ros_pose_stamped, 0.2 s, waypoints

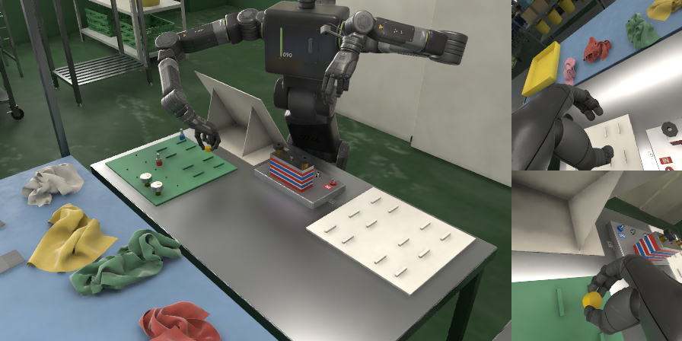R 346 -254 81, 0 0 -100, -46 89 0, 17, tips 15 31 124, 24 63 125, 6 64 125, -10 42 56, -22 41 51. L 399 240 386, 0 0 -100, -98 18 0, 46, tips 15 -16 124, 24 -77 125, 6 -78 125, -10 -40 66, -22 -39 59. Base. Camera 1728 618 968, -77 -37 -52, -43 90 -2
right_pose: {position: {x: 0.3457, y: -0.2537, z: 0.0811}, orientation: {x: -0.238, y: 0.971, z: 0.000, w: 0.002}}
right_gripper: {position: 0.0171}
right_thumb: {thumb_x: 0.0155, thumb_y: 0.0315, thumb_z: 0.1239}
right_index: {index_x: 0.0238, index_y: 0.0630, index_z: 0.1251}
right_middle: {middle_x: 0.0063, middle_y: 0.0643, middle_z: 0.1251}
right_ring: {ring_x: -0.0099, ring_y: 0.0422, ring_z: 0.0562}
right_little: {little_x: -0.0216, little_y: 0.0415, little_z: 0.0511}
left_pose: {position: {x: 0.3988, y: 0.2403, z: 0.3858}, orientation: {x: 0.641, y: -0.768, z: 0.000, w: 0.003}}
left_gripper: {position: 0.0461}
left_thumb: {thumb_x: 0.0154, thumb_y: -0.0162, thumb_z: 0.1242}
left_index: {index_x: 0.0238, index_y: -0.0772, index_z: 0.1254}
left_middle: {middle_x: 0.0064, middle_y: -0.0776, middle_z: 0.1249}
left_ring: {ring_x: -0.0096, ring_y: -0.0402, ring_z: 0.0656}
left_little: {little_x: -0.0216, little_y: -0.0386, little_z: 0.0593}
base: {forward: 0.0000, left: 0.0000, turn_left: 0.000}

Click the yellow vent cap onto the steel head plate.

right_pose: {position: {x: 0.3500, y: -0.1647, z: 0.1297}, orientation: {x: -0.238, y: 0.971, z: -0.001, w: 0.003}}
right_gripper: {position: 0.0028}
right_thumb: {thumb_x: 0.0174, thumb_y: 0.0531, thumb_z: 0.1161}
right_index: {index_x: 0.0218, index_y: 0.0511, index_z: 0.1209}
right_middle: {middle_x: 0.0056, middle_y: 0.0527, middle_z: 0.1200}
right_ring: {ring_x: -0.0100, ring_y: 0.0425, ring_z: 0.0561}
right_little: {little_x: -0.0211, little_y: 0.0411, little_z: 0.0520}
left_pose: {position: {x: 0.3991, y: 0.2409, z: 0.3856}, orientation: {x: 0.636, y: -0.772, z: -0.001, w: -0.001}}
left_gripper: {position: 0.0460}
left_thumb: {thumb_x: 0.0153, thumb_y: -0.0156, thumb_z: 0.1242}
left_index: {index_x: 0.0247, index_y: -0.0779, index_z: 0.1254}
left_middle: {middle_x: 0.0054, middle_y: -0.0785, middle_z: 0.1248}
left_ring: {ring_x: -0.0097, ring_y: -0.0402, ring_z: 0.0657}
left_little: {little_x: -0.0212, little_y: -0.0394, little_z: 0.0594}
